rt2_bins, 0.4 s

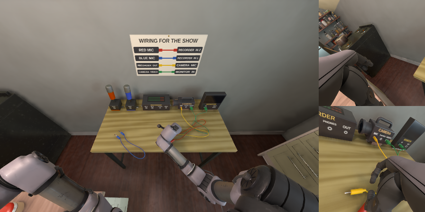R 420 -399 38, 14 1 -99, 7 -100 0, 6, tips 16 31 107, 22 61 108, 5 44 73, -11 40 66, -27 38 59. L 586 204 310, 9 -4 -100, -93 -36 -7, 96, tips 15 12 123, 26 -105 124, 5 -106 125, -16 -106 122, -40 -102 103. Base. Head -46 49. Camera 215 -56 780, 46 -47 -75, -72 -70 0

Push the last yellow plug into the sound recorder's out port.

0 137 129 103 128 128 128 230 128 128 128 128 128 128 128 128 128 128 128 128 128 128 128 128 128 128 128 128 128 0 128 128 128 128 128 128 128 128 128 128 128 128 128 128 128 128 128 128 128 128
